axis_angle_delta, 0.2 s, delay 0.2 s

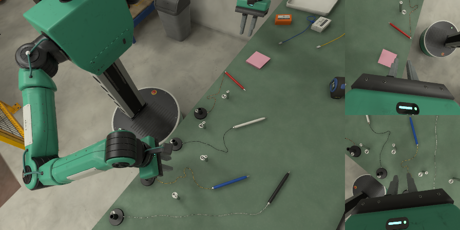R 656 -227 131, 22 26 -94, 76 -65 0, 24. L 574 379 155, 4 -32 -95, -100 -10 -1, 24. Camera 875 -269 753, -44 26 -86, 75 63 -20

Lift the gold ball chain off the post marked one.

done
